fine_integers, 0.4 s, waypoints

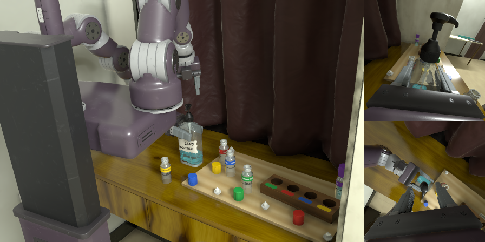R 410 -91 278, 24 9 -97, 55 -83 6, 56. L 400 -110 127, -20 -97 -14, -98 20 0, 56. Base. Camera -734 -704 770, 79 44 -42, 46 -88 -6
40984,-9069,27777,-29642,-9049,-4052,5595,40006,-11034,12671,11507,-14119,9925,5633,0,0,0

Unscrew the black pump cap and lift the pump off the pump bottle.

40771,-9368,27164,-30095,-9144,88,5595,39927,-11024,12633,11490,-14146,9923,4633,27,46,3
